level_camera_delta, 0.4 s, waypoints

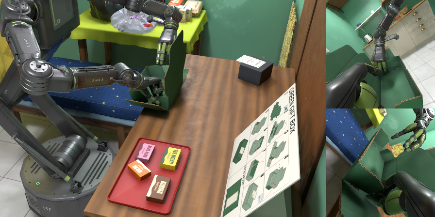R -10 779 1175, 47 88 -11, 41 -11 91, 0, tips 8 42 123, 23 52 124, 5 54 124, -11 43 56, -22 41 51. L 7 701 1379, -8 93 -35, 16 36 92, 96, tips 15 12 123, 24 -105 125, 6 -106 125, -10 -40 66, -22 -39 59. Base. Camera 1615, 1 57 82, 100 -2 0

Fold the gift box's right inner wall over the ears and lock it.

R505510499499498502501t514538477i496483491m500480489r500500500l500500500 L502501529488500509500t500500500i500499500m500500500r500500500l500500500 B500500500
